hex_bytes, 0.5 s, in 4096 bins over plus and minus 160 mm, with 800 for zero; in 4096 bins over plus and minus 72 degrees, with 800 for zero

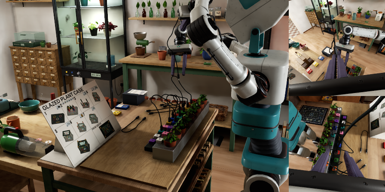R 176 449 1637, -11 83 -55, -93 11 35, 50. L 186 184 1523, -21 57 79, 97 -1 26, 4. Base. Camera 721, -1 33 94, 100 3 0

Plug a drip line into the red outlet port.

83880082E7FD8037FEFFE800800800800800800FFF800800800
